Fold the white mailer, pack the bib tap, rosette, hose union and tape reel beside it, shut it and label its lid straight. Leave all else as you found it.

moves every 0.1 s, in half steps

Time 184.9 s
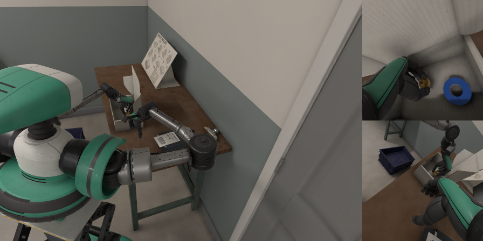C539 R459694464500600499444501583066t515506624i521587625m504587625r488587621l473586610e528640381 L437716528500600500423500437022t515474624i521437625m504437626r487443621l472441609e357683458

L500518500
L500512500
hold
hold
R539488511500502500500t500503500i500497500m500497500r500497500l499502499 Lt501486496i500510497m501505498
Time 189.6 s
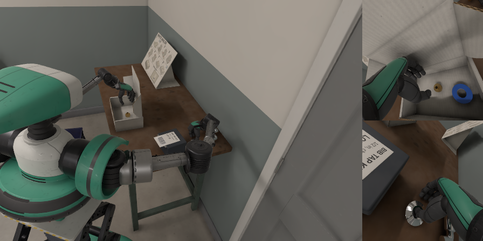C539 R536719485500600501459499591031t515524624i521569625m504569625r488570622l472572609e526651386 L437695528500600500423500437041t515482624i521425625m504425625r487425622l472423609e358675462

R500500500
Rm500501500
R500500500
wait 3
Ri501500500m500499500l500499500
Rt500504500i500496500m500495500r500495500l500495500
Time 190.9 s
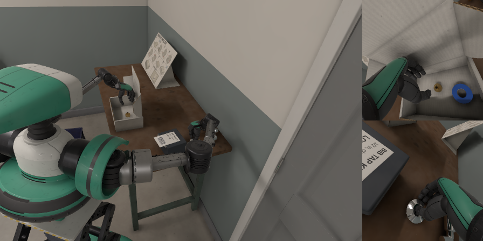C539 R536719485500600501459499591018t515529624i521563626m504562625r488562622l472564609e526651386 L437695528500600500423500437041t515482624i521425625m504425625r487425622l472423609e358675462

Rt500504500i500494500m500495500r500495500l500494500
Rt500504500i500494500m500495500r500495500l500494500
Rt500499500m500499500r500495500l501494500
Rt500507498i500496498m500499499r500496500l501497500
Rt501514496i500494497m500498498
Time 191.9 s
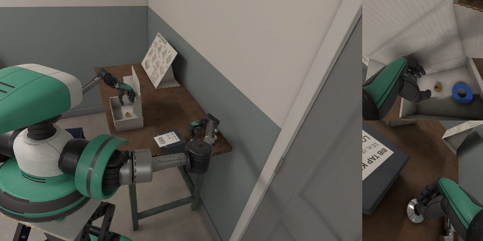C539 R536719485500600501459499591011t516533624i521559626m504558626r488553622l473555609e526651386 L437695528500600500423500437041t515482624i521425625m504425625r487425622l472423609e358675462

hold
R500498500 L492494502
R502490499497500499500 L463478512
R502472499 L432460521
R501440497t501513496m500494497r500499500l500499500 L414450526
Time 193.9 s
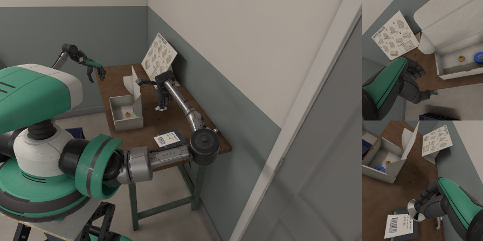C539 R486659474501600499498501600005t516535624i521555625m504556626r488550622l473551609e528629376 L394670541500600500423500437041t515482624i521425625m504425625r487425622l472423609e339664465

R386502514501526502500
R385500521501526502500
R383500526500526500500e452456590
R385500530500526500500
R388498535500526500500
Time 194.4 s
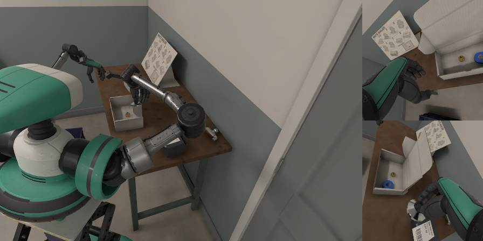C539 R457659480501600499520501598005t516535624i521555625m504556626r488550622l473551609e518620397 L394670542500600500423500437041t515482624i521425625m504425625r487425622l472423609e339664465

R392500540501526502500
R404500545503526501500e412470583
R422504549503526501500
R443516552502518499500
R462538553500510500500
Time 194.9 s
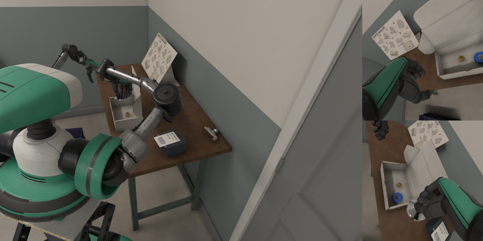C539 R437662493501600499539500592005t516535624i521555625m504556626r488550622l473551609e497615417 L393670542500600500423500437041t515482624i521425625m504425625r487425622l472423609e339664465

R478564558
R488584560501504502500
R501598558t499506499m500494497e474544532
R509602556502502499500e476544528
R517604554502502499500e477548525
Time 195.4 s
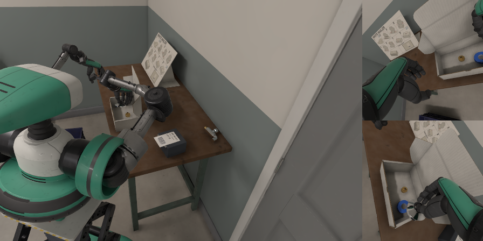C539 R436684507500600499542501591005t516535624i521555625m503556626r488550622l473551609e489624427 L394670542500600500423500437041t515482624i521425625m504425625r487425622l472423609e339664465

R518592549 L500498500
R516556530
R508524512
hold
hold
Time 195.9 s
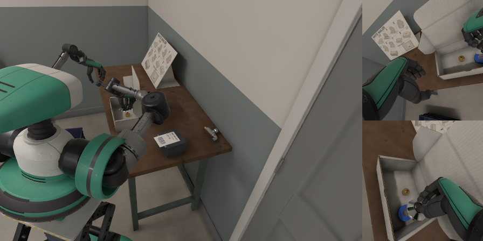C539 R438694513500600500542500591005t516535625i521555625m503556626r488550622l473551609e486631429 L394670542500600500423500437041t515482624i521425625m504425625r487425622l472423609e339664465

R501498497500502500500
hold
R500508500 Le500508504
R500538500
R500570500
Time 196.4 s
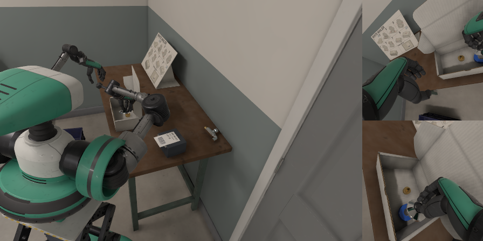C539 R438699513500600499543501590005t516535625i521555625m503556626r488550622l473551609e486634430 L394670542500600500423500437041t515482624i521425625m504425625r487425622l472423609e339665466

R498570501t498506498i500499500m501494497
R499562498
R499542498
R499530498e495510503
R500520500e496504502
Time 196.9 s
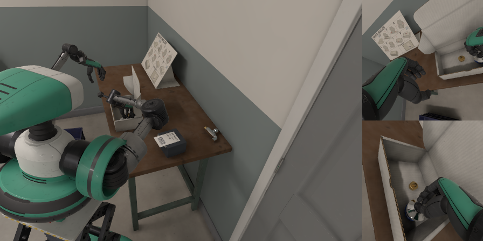C539 R438712513500600499543500590006t515535624i521554626m503556626r488550622l473551609e485640431 L394670542500600500423500437041t515482624i521425625m504425625r487425622l472423609e339665466

R500514500e498502501
hold
hold
hold
hold
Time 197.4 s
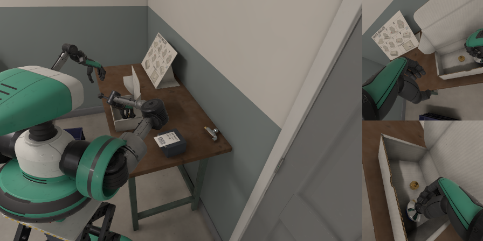C539 R438713513500600500543500590006t515535624i521554626m503556626r488550622l473551609e485641431 L394670542500600500423500437041t515482624i521425625m504425625r487425622l472423609e339665466

Rt500503499m500497499
Rt500499500i500501500m500501500
Rr500501500l500501500
Rt500499500i500502500m500502500r500502500l500502500
Rt500498500i500503500m500503500r500503500l500503500
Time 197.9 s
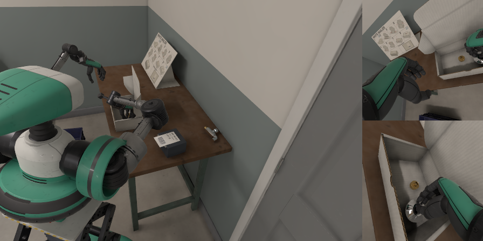C539 R438713513500600499543500590010t514532625i521556626m503557626r488551622l473553609e485641431 L394670542500600500423500437041t515482624i521425625m504425625r487425622l472423609e339665466

Rt500497500i500504500m500504500r500504500l500504500
Rt500494500i500510500m500507500r500507499l500511500
Rt501497500i500507500r500512500l500510500
Rt501500500r500509500
Rr500506501l500505500
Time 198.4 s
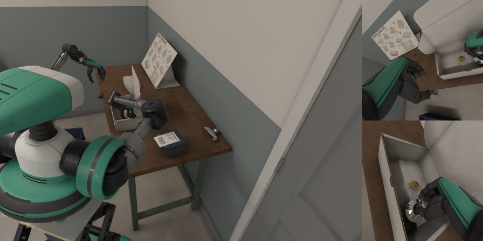C539 R438713513500600499543500590021t515529625i521564625m503565626r488564621l473565609e485641431 L394670542500600500423500437041t515482624i521425625m504425625r487425622l472423609e339665466

Rm501500499
hold
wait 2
R500494500
R500486500
R500470500
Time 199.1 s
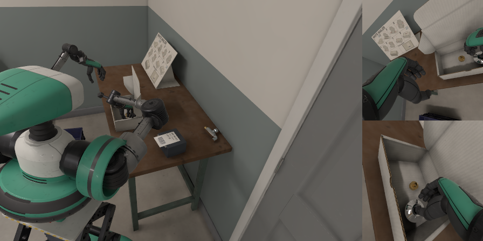C539 R438711513500600499543500590021t515529625i521564625m504565625r488564622l473567609e485640431 L394670542500600500423500437041t515482624i521425625m504425625r487425622l472423609e339665466

R500452500
R500432500
R500418500e504462494
R499430498e502466495
R499462498e502478495
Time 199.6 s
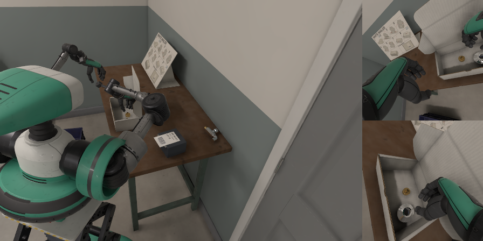C539 R438695513500600500543500590021t515529625i521564625m504565625r488564622l473567609e486633430 L394670542500600500423500437041t515482624i521425625m504425625r487425622l472423609e339665466

hold
hold
hold
R491460478t500497500i500503500m500503500r500503500l500503500
R483418457500502500500t500492500i500508500m500508500r500509500l500508500
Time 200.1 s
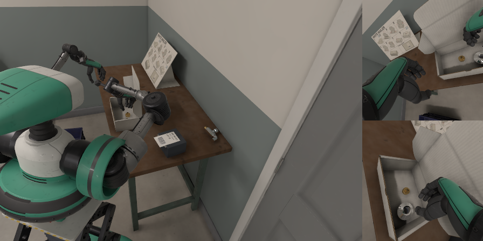C539 R437690511500600500543500590024t515528625i521566625m504566625r488566622l473569609e487631429 L394670542500600500423500437041t515482624i521425625m504425625r487425622l472423609e339665466

R482390444t500486500i500513500m500513500r500510500l500513500
R489392440500502500500t500483500i500516500m500516500r500516500l500516500e519442472
R499394442500504500500t500482500i500517500m500517500r500517500l500513500e520444469
R508400442t500482500i500518500m500517500r500519500l500512498e523448466
R518420443497504499500t500486499i500514499m500514500r500514499l500509497
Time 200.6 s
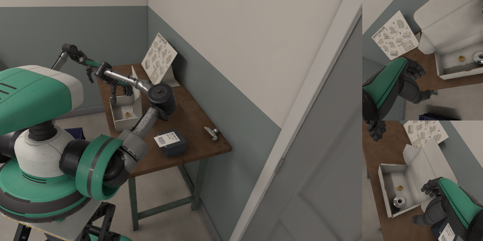C539 R436665496500600501545499589076t515502625i521592626m504592625r488592622l473591609e492618422 L394670542500600500423500437041t515482624i521425625m504425625r487425622l472423609e339665466

R530444444497504499500m500508500l500508497
R548470448498510501500i500503500
R568488454500514500500t500499500r500501500
R590498461500518500500e558502450
R607500467497518499500i500499500e559506445
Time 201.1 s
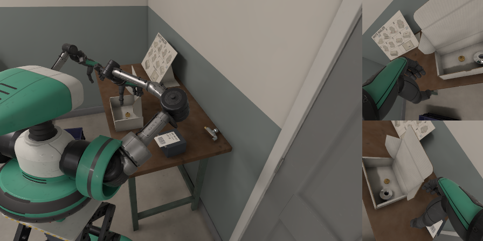C539 R452659485500600501555499584086t515496624i521597625m504597625r488597621l473597606e504615412 L394670542500600500423500437041t515482624i521425625m504425625r487425622l472423609e339665466

R615498475497518499500e561512439
R618498480497516499500e557516439
R621500485500516500500e549518441
R621498490500516500500
R621500494499516498500
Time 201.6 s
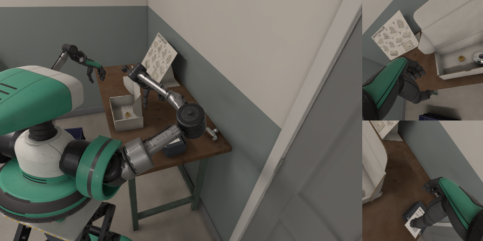C539 R482659480500600500566500575086t515497624i521597625m504597625r488597621l473597606e518620396 L394670542500600500423500437041t515482624i521425625m504425625r487425622l472423609e339665466

R621498499499518498500
R615500504499518498500
R608502505500516500500e517514471
R601514509500514500500e511510478
R599524512502514499500
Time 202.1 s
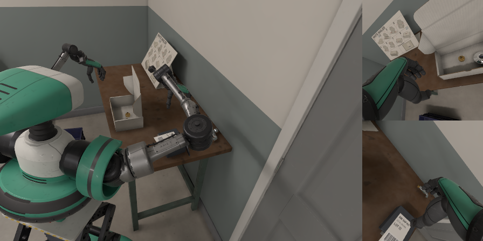C539 R507660481499600499575501566086t515497624i521597625m504597625r488597621l473597606e523624388 L394670542500600500423500437041t515482624i521425625m504425625r487425622l472423609e339665466

R595540514501514497500
R594554517501512497500
R591568519500512500500
R587578520500512500500
R581584521502512499500e500524513
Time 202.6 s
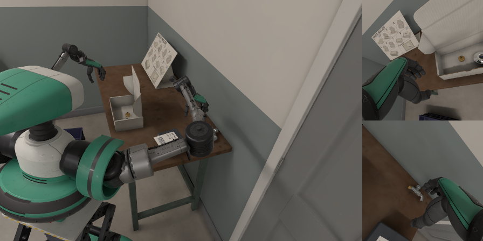C539 R533677486500600499582501557086t515497624i521597625m504597625r488597621l473597606e525631387 L394670542500600500423500437041t515482624i521425625m504425625r487425622l472423609e339665466

R577588523502510499500e497520520
R572590526502510499500
R569594530502510499500
R564598532502510499500
R557592532502510499500
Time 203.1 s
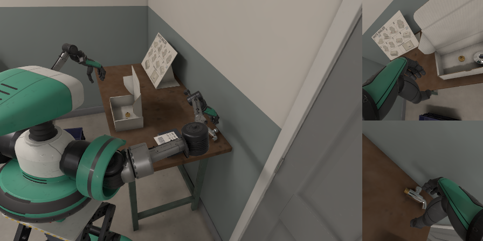C539 R551700493500600499587501549086t515497624i521597625m504597625r488597621l473597606e523638395 L394670542500600500423500437041t515482624i521425625m504425625r487425622l472423609e339665466

R534560523
hold
R499500503
hold
hold
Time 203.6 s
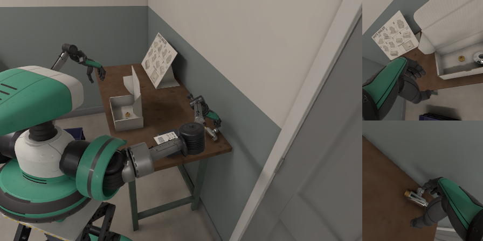C539 R554705495500600500588500547085t515497624i521597625m504597625r488597621l473597606e521642400 L394670542500600500423500437041t515482624i521425625m504425625r487425622l472423609e339665466

R502514499
R504526498500498500500
R504534495
R504530494500496500500
R504520495
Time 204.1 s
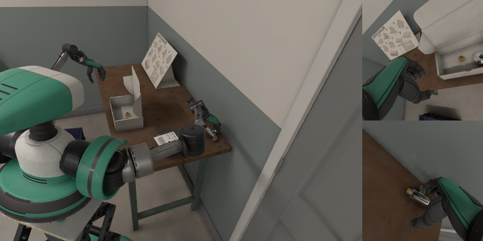C539 R555712494500600500587500549085t515497624i521597625m504597625r488597621l473597606e521644399 L394670542500600500423500437041t515482624i521425625m504425625r487425622l472423609e339665466

hold
R500500500
hold
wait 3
R501498497
hold
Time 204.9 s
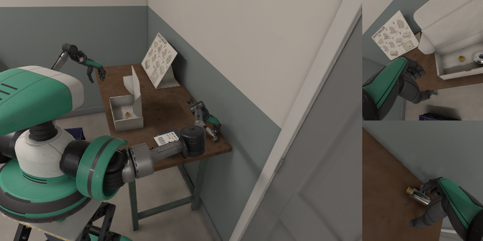C539 R555712494500600500587500549085t515497624i521597625m504597625r488597621l473597606e521645399 L394670542500600500423500437041t515482624i521425625m504425625r487425622l472423609e339665466

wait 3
R500500500
R500502500
hold
R494502496
R481502489
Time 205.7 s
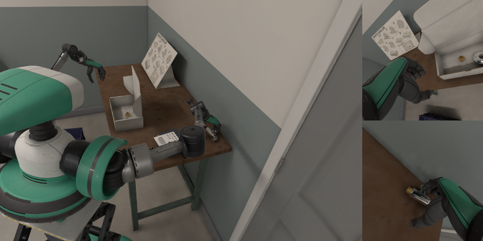C539 R555712494500600500587500549086t515497624i521597625m504597625r488597621l473597606e521645399 L394670542500600500423500437041t515482624i521425625m504425625r487425622l472423609e339665466

R471504483
R470502482
R469502480
R468504481
R473502487
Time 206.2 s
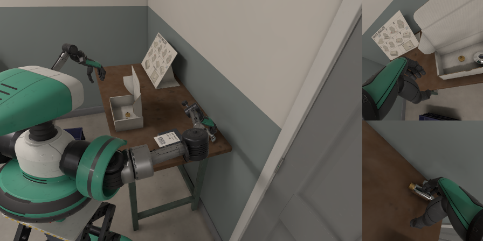C539 R549713490501600500587499549087t515497624i521598625m504599625r488597621l473597606e524644394 L394670542500600500423500437041t515482624i521425625m504425625r487425622l472423609e339665466

R486502491m500496500
hold
Rm499495501
Ri500498501
R500498500500500500500m499495501
R500488500498500501500m500494500
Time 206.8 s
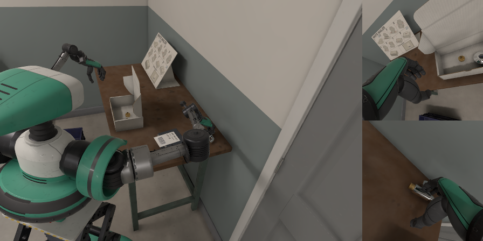C539 R546713489501600500587499549087t515497624i521597626m504599625r488597621l473597606e524644393 L394670542500600500423500437041t515482624i521425625m504425625r487425622l472423609e339665466

R504480503i500498500
R514478509499502503500i500499500m500498500
R528482515i500501499m500502500
R548490527m500503500
R559496535i500501500
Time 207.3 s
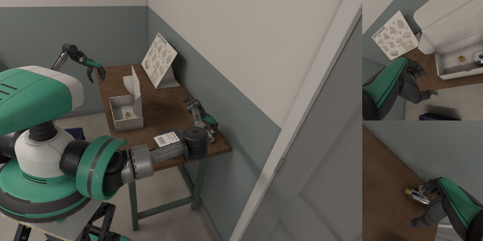C539 R551709492500600499587501549085t515497624i521596625m504596625r488597621l473597606e523643396 L394670542500600500423500437041t515482624i521425625m504425625r487425622l472423609e339665466

R543498527
hold
R503498501
hold
hold
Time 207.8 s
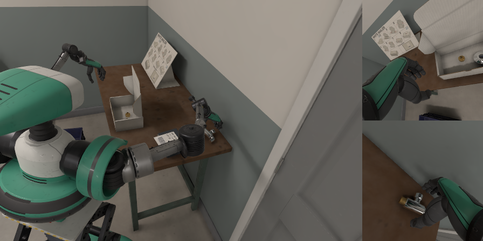C539 R557708495500600500587501549085t515497624i521597626m504597625r488597621l473597606e521645400 L394670542500600500423500437041t515482624i521425625m504425625r487425622l472423609e339665466

R507506505500498500500
R514516511
R512528510
R504536503
R500536500
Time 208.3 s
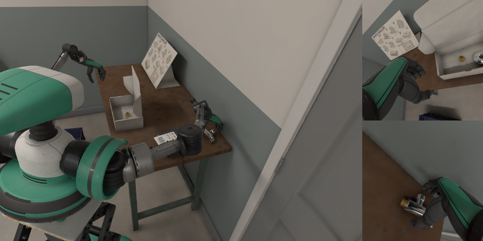C539 R559713497499600499587501550085t515497624i521597626m504597625r488597621l473597606e519647403 L394670542500600500423500437041t515482624i521425625m504425625r487425622l472423609e339665466

R501530497
R499516498
hold
R500500500
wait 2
Rt500506500i500496500m500495500r500495500l500496502
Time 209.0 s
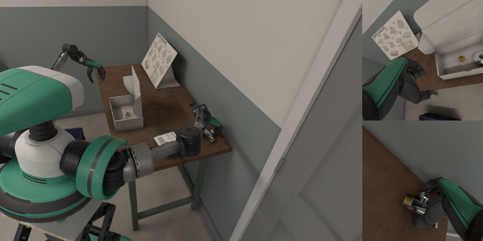C539 R559718497500600500587501549085t515497624i521597626m504597625r488597621l473597606e519649403 L394670542500600500423500437041t515482624i521425625m504425625r487425622l472423609e339665466

hold
Rt500505500i500496500m500495500r500495500l500496502
Rt500505500i500496500m500495500r500495500l500496502
Rt500505500i500496500m500495500r500495500l500496501
Rt500505500i500496500m500495500r500495500l500496501
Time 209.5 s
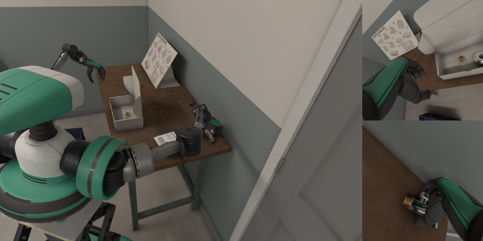C539 R559718497500600500587501549069t515505624i521590626m504588625r488589621l473590609e519649403 L394670542500600500423500437041t515482624i521425625m504425625r487425622l472423609e339665466

Rt500505500i500496500m500495500r500495500l500494500
Rt500505500i500496500m500495500r500495500l500494500
Rt500504500i500496500m500495500r500495500l500495500
Rt500504500i500496500m500501500r500495500l500494500
Rt500504500i500496500m500501500r500495500l500494500
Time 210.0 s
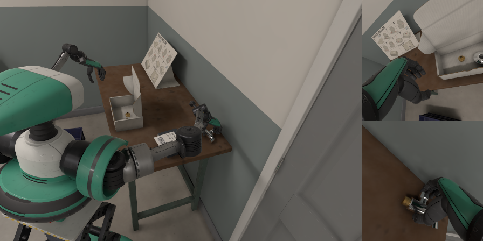C539 R559718497500600500587501549058t515511624i521584626m504584625r488581621l473581609e519649403 L394670542500600500423500437041t515482624i521425625m504425625r487425622l472423609e339665466

Rt500499500i500496500r500495500l500495500
Rt500506500i500497500m500498500r500499500l500502500
Rt501520497i500490499m500494499
Rt502533493i500484498m500490499
Rt503535491i499481497m500489498
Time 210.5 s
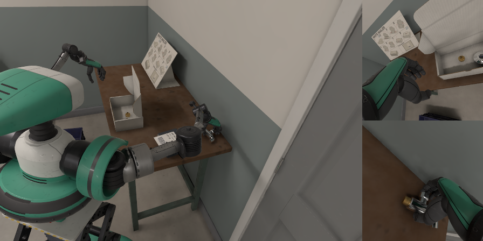C539 R559718497500600500587501549054t515514624i521582626m504584625r488578621l473580609e519649403 L394670542500600500423500437041t515482624i521425625m504425625r487425622l472423609e339665466

Rt503536491i499479497m500487498r500499500l500499500
Rr500498500l500498500
Ri500478497
Rt502535490i500478496
hold
R500496500 L496498500
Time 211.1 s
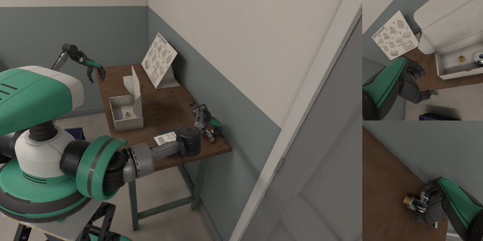C539 R559718497500600500587501549053t516515624i521582625m504584625r488577621l473579609e519649403 L394670542500600500423500437041t515482624i521425625m504425625r487425622l472423609e339665466

R500488500 L468488503500494500500
R500472500 L437478505500488500500
R500438500e505468493 L419472508500484500500
R497408499500498500500 L416472507500484500500
R488398495500494500500 L416472507500484500500
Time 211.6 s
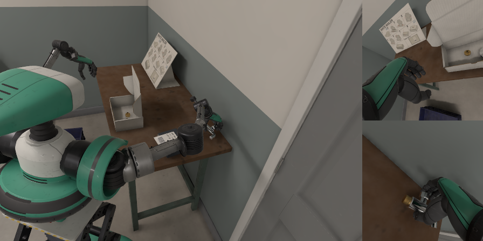C539 R559707497500600500587500550053t516515624i521583625m504584626r488577621l473579609e520644402 L380665543500600500429500430041t515482624i521425625m504425625r487425622l472423609e332663465

R477408487498488501500 L420474507500486500500
R460418475500484500500 L448484504500490500500
R442422467500484500500
R427426459500486500500 L499498498
R418432454498486501500e518474443
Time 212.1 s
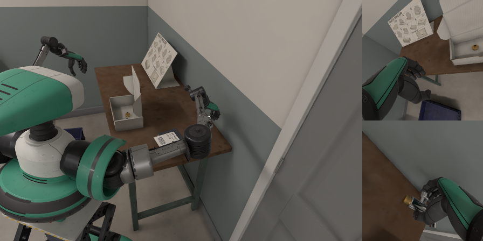C539 R548687490500600500580500560053t516515624i521583625m504584626r488577621l473579609e525637390 L369662544500600500434500425041t515482624i521425625m504425625r487425622l472423609e328662464

R410438452499486503500e516480447
R405442450499486503500e510484454
R402450449498488501500e508488462
R400452450498488501500e505488470
R401454452498488501500e503490476
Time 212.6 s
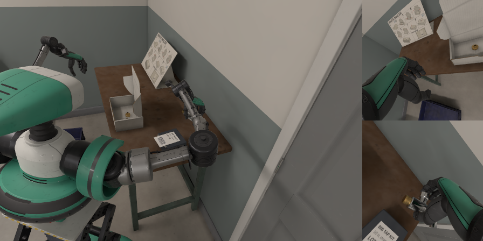C539 R525674478500600500573500568053t516515624i521583625m504584626r488577621l473579609e528633378 L369662544500600500434500425041t515482624i521425625m504425625r487425622l472423609e328662464

R399456453498488501500e501486484
R397462452498488501500e499484489
R394462456499488503500
R392466456499488503500
R392468461498486501500t501534490m501486497
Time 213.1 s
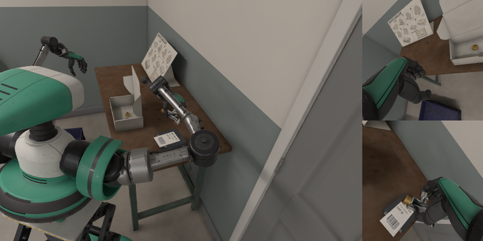C539 R499664467500600500565500576053t516515624i521583625m504584626r488577621l473579609e528630376 L369662544500600500434500425041t515482624i521425625m504425625r487425622l472423609e328662464

R392470465498486501500
R396474473498484501500
R407482485498484501500e483470536
R418490497498484501500e482472539
R427496511499484503500e479476542
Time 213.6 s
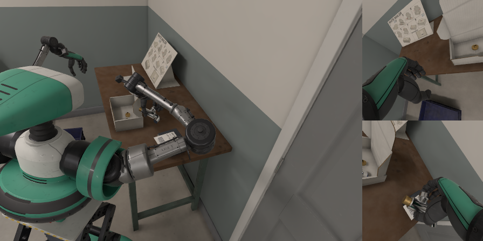C539 R475659461500600500555500584054t515515624i521583625m504584626r488577621l473579609e524623384 L369662544500600500434500425041t515482624i521425625m504425625r487425622l472423609e328662464

R430500520499482503500e476482549
R430506529500482500500e472484555
R424510537500484500500e467486562
R420514546500484500500e459486568
R417518552501484502500e452492572
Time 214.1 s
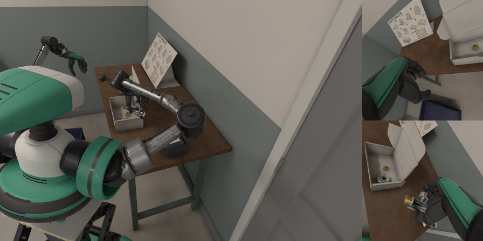C539 R458661468500600499544501590054t515515624i521583625m504584626r488577621l473579609e516619398 L369662544500600500434500425041t515482624i521425625m504425625r487425622l472423609e328662464

R414522560501482502500e445494573
R411528564500482500500e437498575
R411530568500484500500e432502573
R412534570503484501500e430512570
R416536573503486501500e429516563
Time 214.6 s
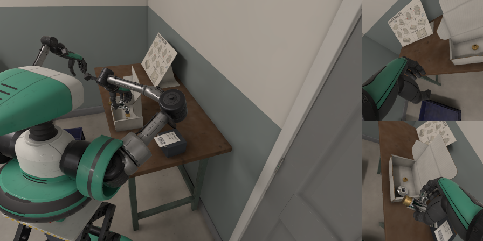C539 R434669485500600499528501596053t515515624i521583625m504584626r488577621l473579609e501619417 L369662544500600500434500425041t515482624i521425625m504425625r487425622l472423609e328662464

R419538573503486501500e426524561
R421540574501486502500e419526557
R423542578500486500500e418532551
R426544579502486499500t503535491e416532546
R428546578503488501500e412536539
